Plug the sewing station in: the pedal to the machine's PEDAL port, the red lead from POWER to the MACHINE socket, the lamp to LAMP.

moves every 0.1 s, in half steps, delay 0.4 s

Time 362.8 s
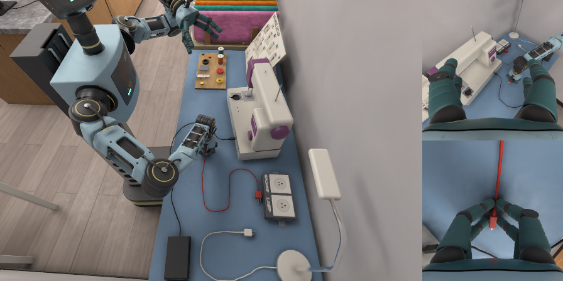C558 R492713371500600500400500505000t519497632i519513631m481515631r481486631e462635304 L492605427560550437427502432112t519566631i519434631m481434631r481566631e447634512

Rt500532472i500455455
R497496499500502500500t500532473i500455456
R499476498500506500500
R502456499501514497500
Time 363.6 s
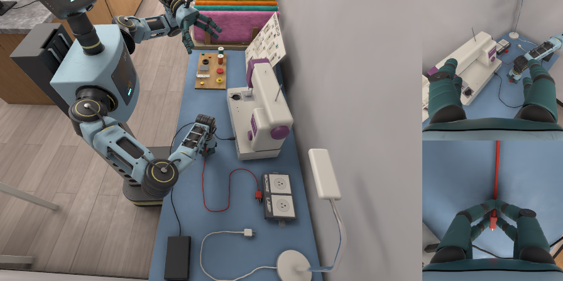C558 R492712370500600500400500507000t519499629i519508630m481512631r481490630e462635304 L492605427560550437427502432112t519566631i519434631m481434631r481566631e447634512

R539492493514570484500
R541494492514572488500
R542498494511572499500
R542502494509572509500e515506519
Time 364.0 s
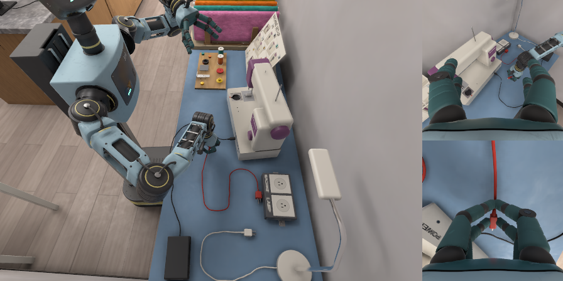C558 R497705370511599504407509535000t519499629i519508630m481512631r481490630e460633300 L492605427560550437427502432112t519566631i519434631m481434631r481566631e447634512

R542504494505570518500e523504531
R540504495503564523500
R534506496500556525500
R527508495499548523500
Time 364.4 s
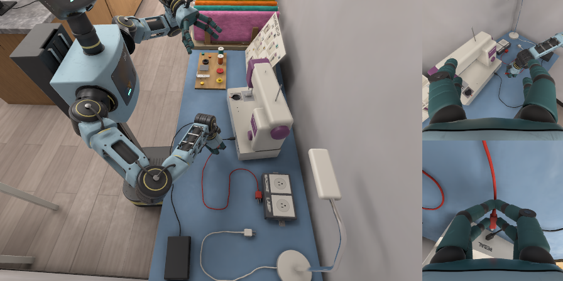C558 R504704368518598505431509572000t519499629i519508630m481512631r481490630e458635299 L492605427560550437427502432112t519566631i519434631m481434631r481566631e447634512

R516508496498538517500m500453456
R508510498498528510500
hold
R502504499500508500500
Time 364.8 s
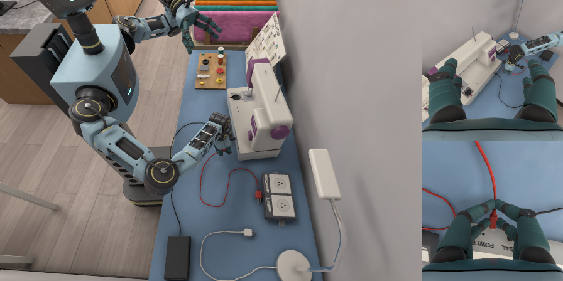C558 R511706367505600502463500593000t519499629i519508630m481512631r481490630e463636305 L492605427560550437427502432112t519566631i519434631m481434631r481566631e447634512

hold
R502500499
hold
hold
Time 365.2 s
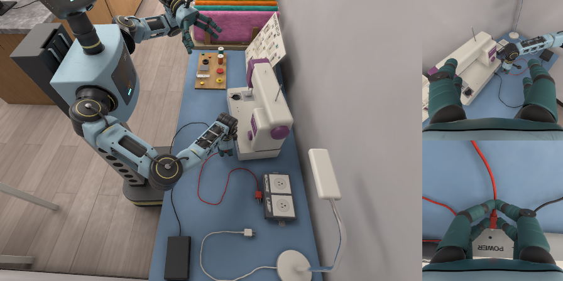C558 R513707367499600500478499598000t519499629i519508630m481512631r481490630e465637309 L492605427560550437427502432112t519566631i519434631m481434631r481566631e447634512

hold
hold
R502498499
R505498502498500501500
R508498503
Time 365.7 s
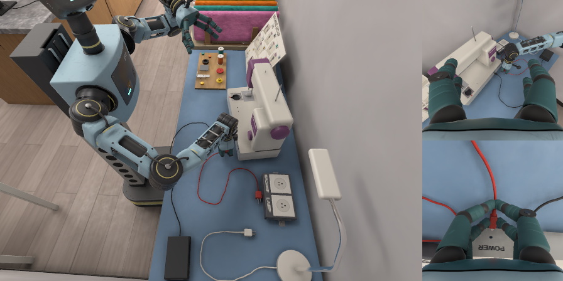C558 R513707367499600501479499598000t519499629i519508630m481512631r481490630e465637310 L492605427560550437427502432112t519566631i519434631m481434631r481566631e447634512

R510498502498502501500
R510498502
R510498502
R509498500
R509498500
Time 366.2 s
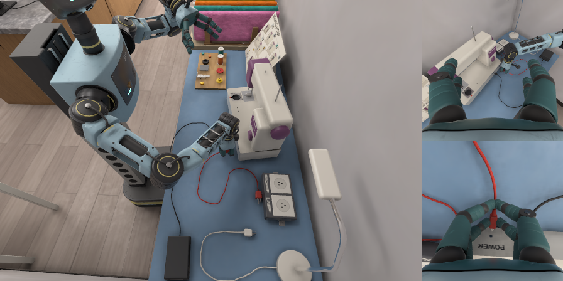C558 R514707367499600500479500598000t519499629i519508630m481512631r481490630e465637311 L492605427560550437427502432112t519566631i519434631m481434631r481566631e447634512

R507498501
R507500501
R509500500
R510498502
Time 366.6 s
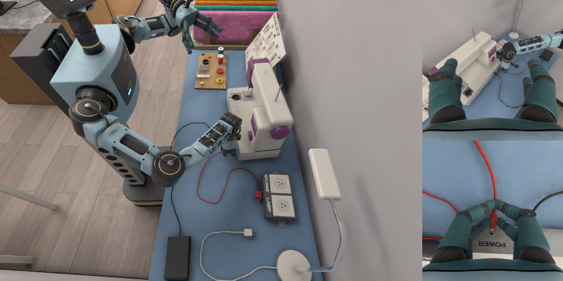C558 R517707367498600500480500598000t519499629i519508630m481512631r481490630e466637312 L492605427560550437427502432112t519566631i519434631m481434631r481566631e447634512

R510498502500500500500
R510498502
R510500502
R513500502
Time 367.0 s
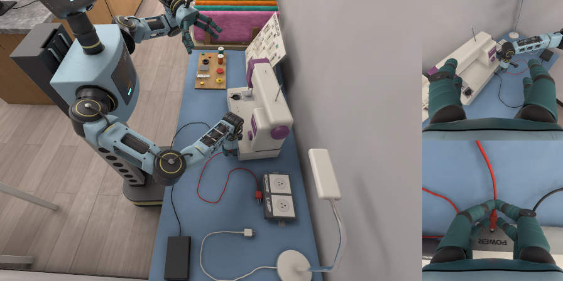C558 R518707367498600500480500598000t519499629i519508630m481512631r481490630e467637313 L492605427560550437427502432112t519566631i519434631m481434631r481566631e447634512

R514500501
R514498501
R517500502
R520500503
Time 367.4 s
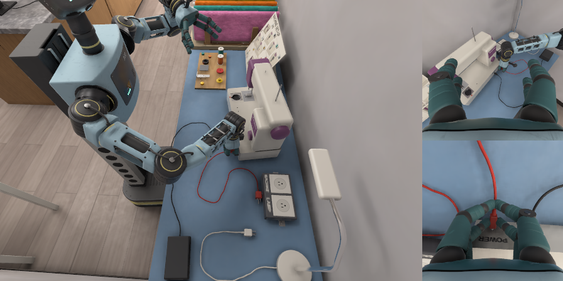C558 R520707368498600499480500598000t519499629i519508630m481512631r481490630e468637315 L492605427560550437427502432112t519566631i519434631m481434631r481566631e447634512

R517500502
R517500502
R519500501
R517500502
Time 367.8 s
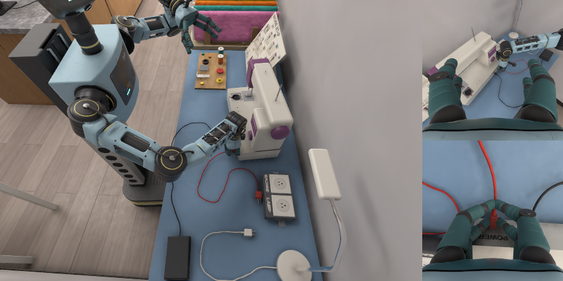C558 R521707368498600499480500598000t519499629i519508630m481512631r481490630e468637316 L492605427560550437427502432112t519566631i519434631m481434631r481566631e447634512

R514500501
R509500500
R504500500
R500500500
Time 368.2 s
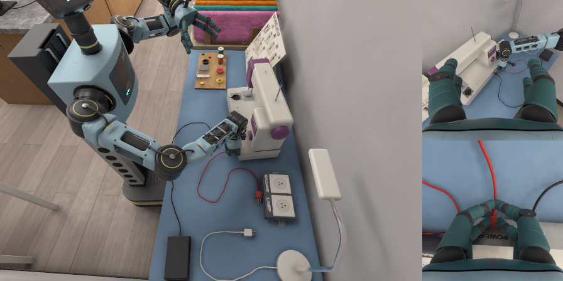C558 R521707368497600499480500598000t519499629i519508630m481512631r481490630e469637317 L491605427560550437427502432112t519566631i519434631m481434631r481566631e447634512

R500500500
R498500501
R498500501
R496500500
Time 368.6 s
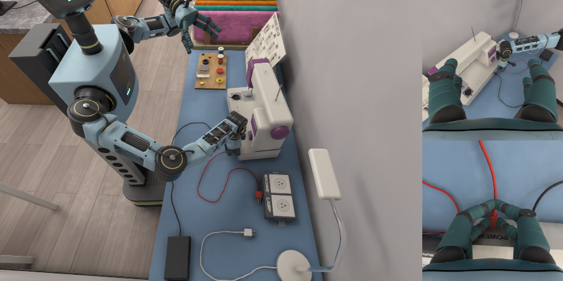C558 R521707368498600499480500598000t519499629i519508630m481512631r481489630e468637317 L492605427560550437427502432112t519566631i519434631m481434631r481566631e447634512

hold
hold
hold
R498500501t500526480i500459464m500457464r500541465
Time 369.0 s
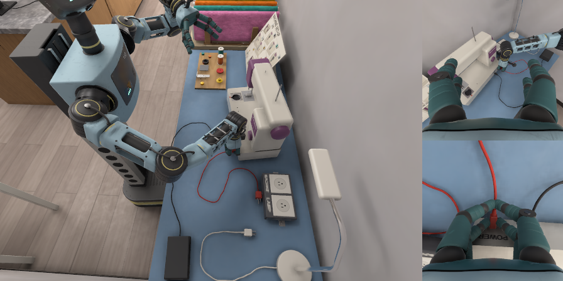C558 R521707368498600499480500598000t519499629i519508630m481512630r481489630e468637316 L492605427560550437427502432112t519566631i519434631m481434631r481566631e447634512

Rt500500498i500485491m500482491r500516492
R498498501t500464504i500528503m500524502r500474503
R497494499t500450502i500545501m500540500r500458501
R492478497498502501500t500451500i500553500m500547499r500453499
R486462494498506496500t500474497i500533498m500530498r500470498
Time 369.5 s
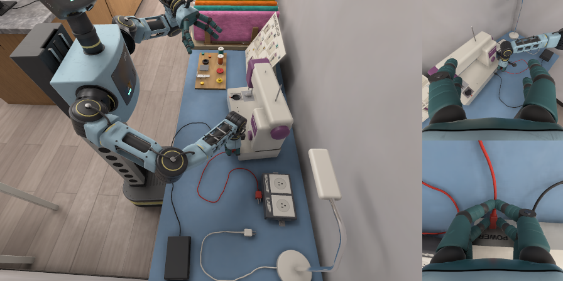C558 R521707368498600499480500598000t519499629i519508630m481512631r481489630e468637316 L492605427560550437427502432112t519566631i519434631m481434631r481566631e447634512

R483448482500514482500t500491498i500512498m500512498r500489498e484474452
R487444466504522464500t500499500m500501500
R498456449507528449500i500498500
R508474437509532441500
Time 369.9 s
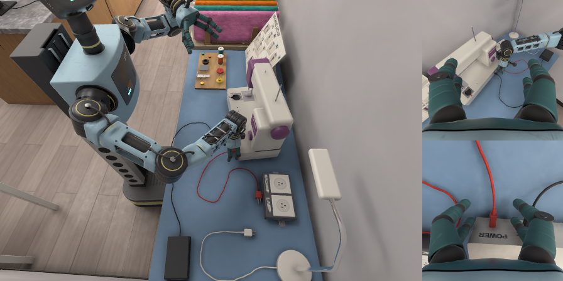C558 R520705368498600499481501598082t519450632i519548632m481548632r481452632e468637315 L492605428560550437427502432112t519566631i519434631m481434631r481566631e447634512

R518488423513538439500m500499500
R526492412515542442500
R533500396511552456500
R538506387507562474500
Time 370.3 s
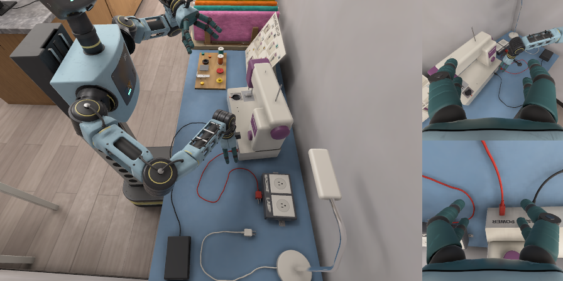C558 R520697361521598499494502600091t519446631i519554631m481554631r481446631e463633304 L492605427560550437427502432112t519566631i519434631m481434631r481566631e447634512

R540514391499570489500
R537516403492570497500
R531516422487562500500
R524512438485554501500e536508533
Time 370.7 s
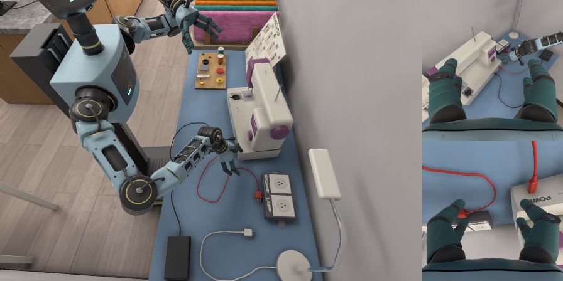C558 R525696345550587495522493597091t519447631i519553631m481553631r481447631e450633291 L492605427560550437427502432112t519566631i519434631m481434631r481566631e447634512

R517508455485542501500
R510504468489532501500
R506502481494520501500
R503502492496510500500
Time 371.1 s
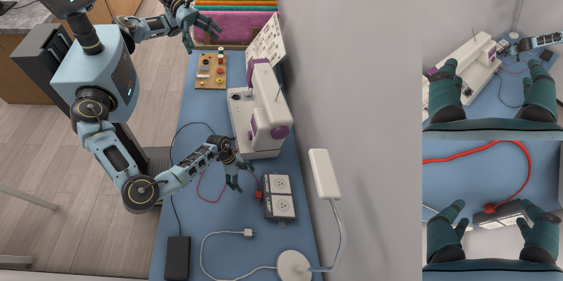C558 R532699328546585473558495582091t519447631i519553631m481553631r481447631e451634292 L493605427560550437427502432112t519566631i519434631m481434631r481566631e447634512

hold
R499502498
hold
hold
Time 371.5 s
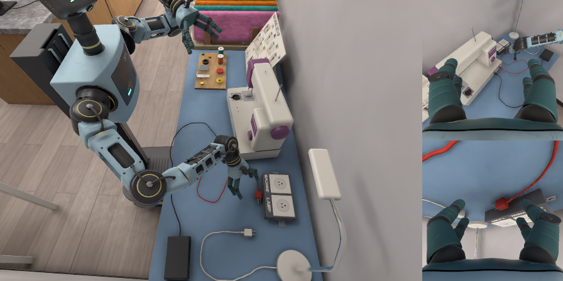C558 R534700322539583460571500570091t519447631i519553631m481553631r481447631e455635296 L492605427560550437427502432112t519566631i519434631m481434631r481566631e447634512

hold
R501498497508500507500
R505498493517500516500
R513498486527500526500
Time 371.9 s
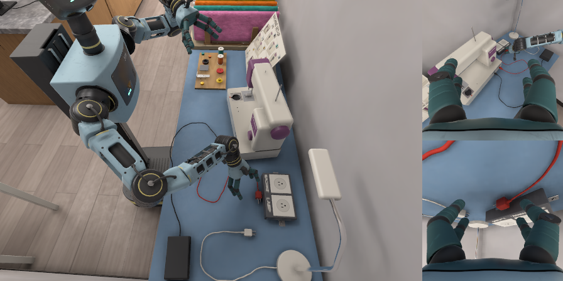C558 R534700322539583459572500569091t519447631i519553631m481553631r481447631e456636297 L492605427560550437427502432112t519566631i519434631m481434631r481566631e447634512

R517498482533500532500
R518500479538498537500
R519504481540498538500
R518522483536500530500
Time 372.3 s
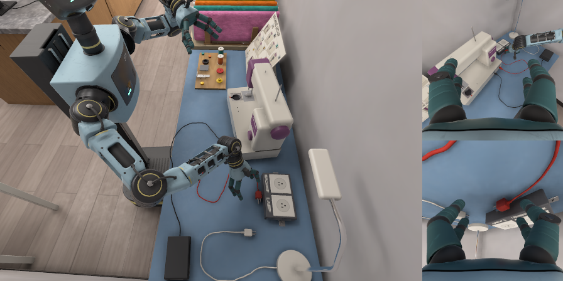C558 R535700321534587464572500569091t519447631i519553631m481553631r481447631e456635297 L492605427560550437427502432112t519566631i519434631m481434631r481566631e447634512

R514538488528500524500
R507550492516500514500
R503548494
R501540497
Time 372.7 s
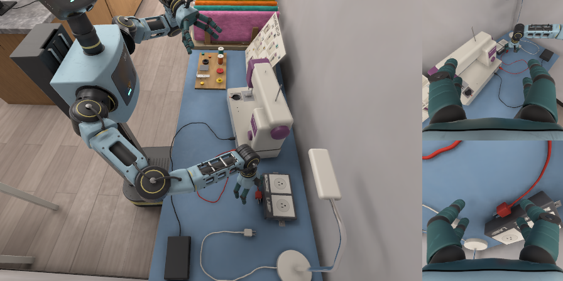C558 R538701318513598486572501570091t519447631i519553631m481553631r481447631e459634299 L492605427560550437427502432112t519566631i519434631m481434631r481566631e447634512

R499530498m500503500
R500518500
Rm500504499
R500502500m500505499
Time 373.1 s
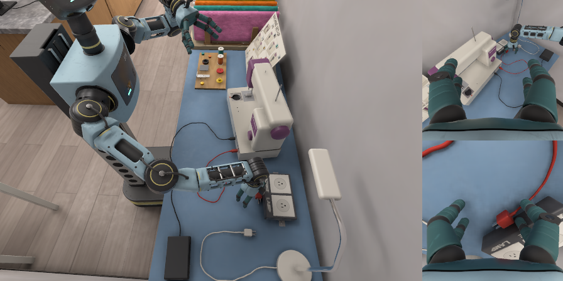C558 R539710317505600496571500570091t519447631i519553631m481550631r481447631e463637306 L492605427560550437427502432112t519566631i519434631m481434631r481566631e447634512

hold
Rm500506499
Rt500506500i500493500m500497499r500507500
R498500501t500512500i500487500m500490500r500513500
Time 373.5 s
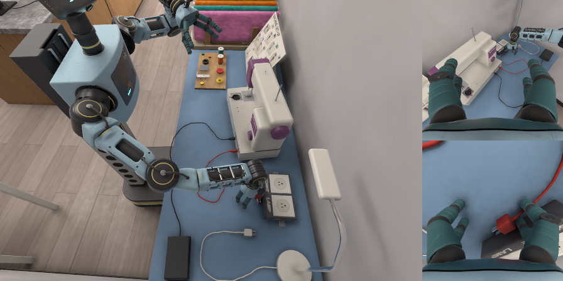C558 R539713317505600496571499570091t519447631i519553631m481551631r481447631e463639308 L492605427560550437427502432112t519566631i519434631m481434631r481566631e447634512

R494498501t500512500i500487500m500489500r500513500
R487498500t500512500i500487500m500488500r500512500
R479498500t500511500i500489500m500489500r500511500
R475498500t500511499i500484499m500484499r500516499
R473498501t500504500i500496500m500496500r500504500
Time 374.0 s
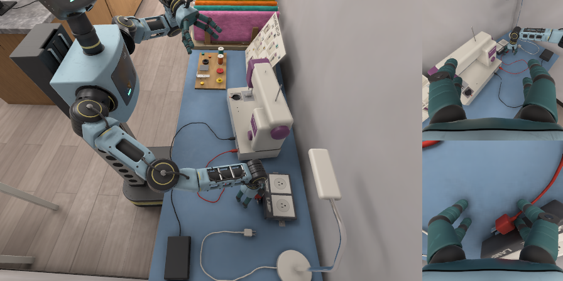C558 R539713317505600496571499570076t519454631i519546631m481546631r481454631e463639308 L492605427560550437427502432112t519566631i519434631m481434631r481566631e447634512

R474498502t500513497i500481496m500481496r500519496
R476498501t500499500i500503500m500502500r500497500
R478498501
R482496500m500508501
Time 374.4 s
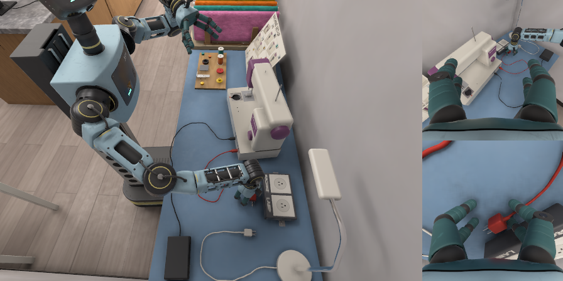C558 R536713317505600495572500570048t519468631i519531631m481532631r481468631e461639305 L492605427560550437427502432112t519566631i519434631m481434631r481566631e447634512

R490488503500496500500i500505501r500495501
R501478506498492496500
R512466510495486496500r500499500
R521456509494480494500
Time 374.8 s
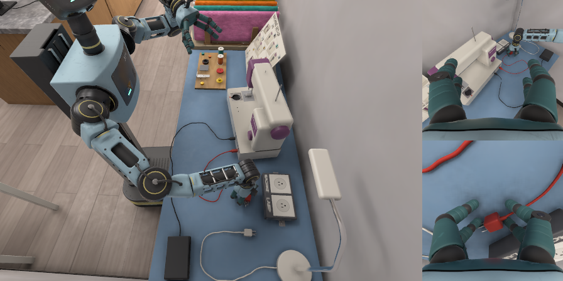C558 R532713317505600495572500570045t519469631i519530630m481530631r481470630e458639301 L492605427560550437427502432112t519566631i519434631m481434631r481566631e447634512

R530454509494480494500
R533458507494480494500
R529466507494484494500e519482515
R522472504495488496500
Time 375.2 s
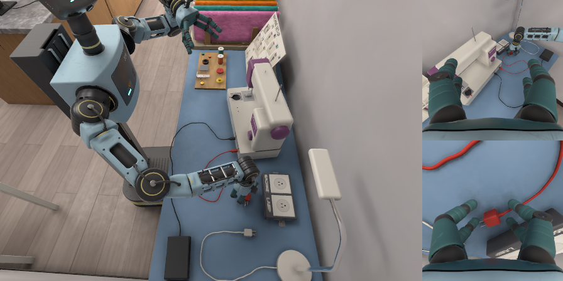C558 R533709318507600494567500574050t519467631i519533631m481533631r481466631e457638300 L492605427560550437427502432112t519566631i519434631m481434631r481566631e447634512

R513484502
hold
hold
R500500500
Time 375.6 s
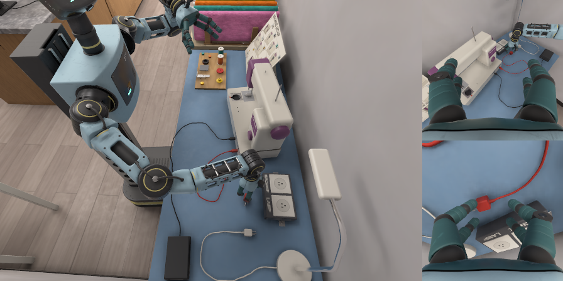C558 R539702319511599492559500581050t519467631i519533631m481533631r481467631e460635301 L492605427560550437427502432112t519566631i519434631m481434631r481566631e447634512

hold
hold
hold
R496500500499512498500m500499500
R494500501499528498500t500506500i500490499m500490499r500510499
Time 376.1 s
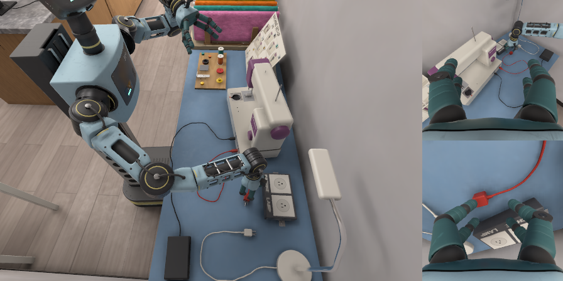C558 R540701319512599491557500582050t519467631i519533631m481533631r481467631e461634302 L492605427560550437427502432112t519566631i519434631m481434631r481566631e447634512

R494500501499546498500t500502500i500497500m500498500r500503500
R494500501500560500500t500510498i500486497m500486497r500514497
R491502500500570500500t500499500i500502500m500502500r500498500
R491502500500574500500r500497501
R490502498500576500500
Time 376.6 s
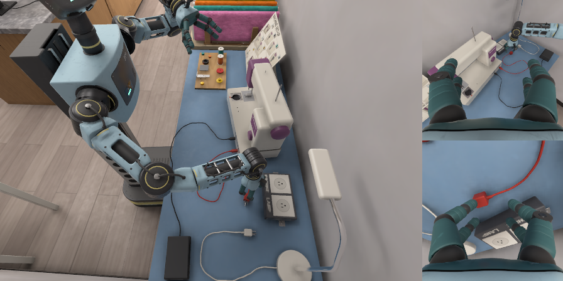C558 R540701319512599490563500578048t519468631i519532631m481532631r481468631e461634302 L492605427560550437427502432112t519566631i519434631m481434631r481566631e447634512

R491502500499576498500i500504501m500504501
R491506500499576498500
R491508500500574500500
R491512500500570500500
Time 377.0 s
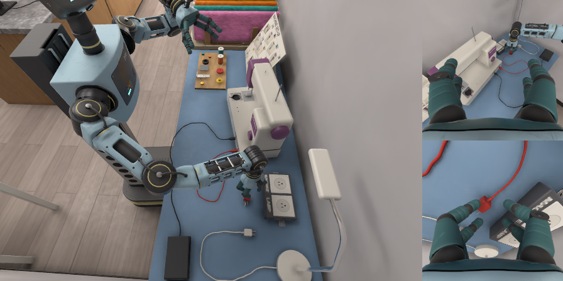C558 R539702319507599486588500548039t519472630i519527630m481527630r481473630e462635305 L492605427560550437427502432112t519566631i519434631m481434631r481566631e447634512

R493518499500562500500e512504523
R493532499499546498500
R496542500499532498500
R496542500
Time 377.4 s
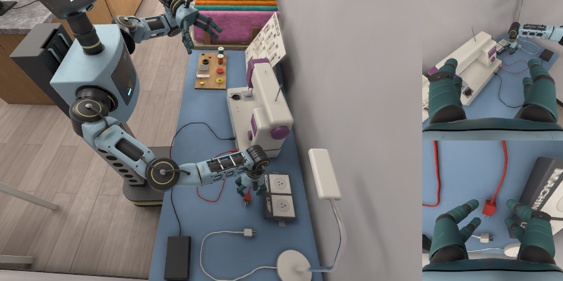C558 R538703319501599484600500503045t519470631i519530631m481530631r481470631e464636308 L492605427560550437427502432112t519566631i519434631m481434631r481566631e447634512

R496534502
R496520500500502500500
hold
hold
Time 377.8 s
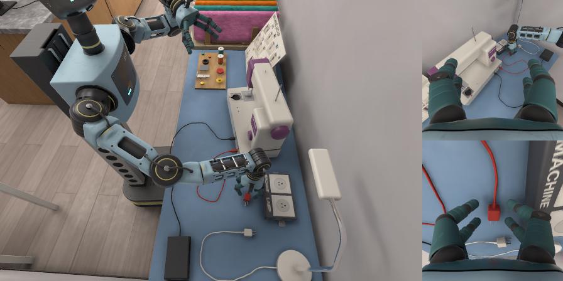C558 R537708319496599485596500472045t519470631i519531631m481531631r481470631e465638311 L492605427560550437427502432112t519566631i519434631m481434631r481566631e447634512

hold
Rt500505500i500495500m500495500r500505500
hold
Ri500495500m500495500r500505500
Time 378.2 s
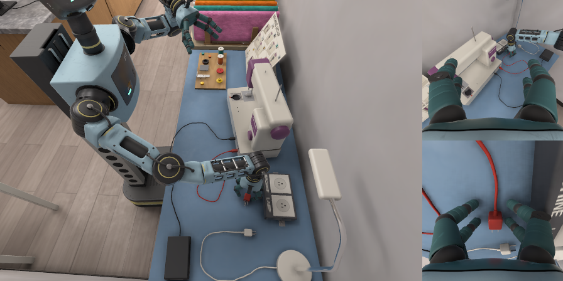C558 R537713319495599485595500469045t519470631i519531631m481531631r481470631e466640313 L492605427560550437427502432112t519566631i519434631m481434631r481566631e447634512

Rt500504500i500495500m500495500r500505500
Rt500504500i500495500m500495500r500505500
Rt500504500i500495500m500495500r500505500
Rt500504500i500495500m500495500r500505500
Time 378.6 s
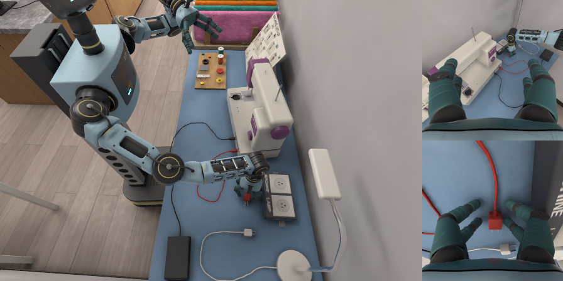C558 R537713319495599485595500469038t519474631i519528631m481527631r481473631e466640313 L492605427560550437427502432112t519566631i519434631m481434631r481566631e447634512

Rt500504500i500495500m500495500r500505500
Rt500504500i500495500m500495500r500505500
Rt500504501i500495500m500499500r500501500
Rt500504501i500495500
